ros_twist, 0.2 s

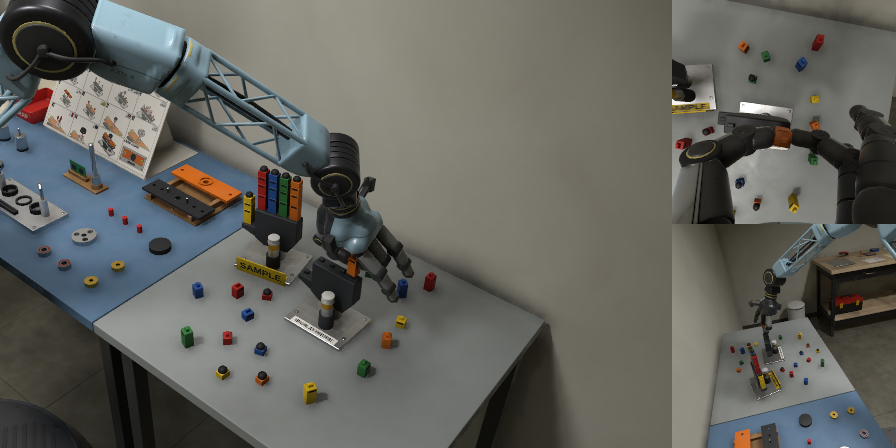R 841 -176 159, 29 19 -94, 63 -77 4, 15, tips 0 -22 157, 30 94 176, 0 16 160, -30 94 176. Base. Camera 399 -1164 1022, 30 76 -58, 94 -32 7

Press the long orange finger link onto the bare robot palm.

twist: {linear: {x: 0.006, y: -0.002, z: -0.011}, angular: {x: -0.01, y: -0.04, z: 0.09}}
gripper: {position: 0.000}
thumb: {thumb_x: 0.000, thumb_y: 0.000, thumb_z: 0.000}
index: {index_x: 0.000, index_y: 0.000, index_z: 0.000}
middle: {middle_x: 0.000, middle_y: 0.000, middle_z: 0.000}
ring: {ring_x: 0.000, ring_y: 0.000, ring_z: 0.000}
cmd_vel: {linear: {x: 0.000, y: 0.000}, angular: {z: 0.00}}
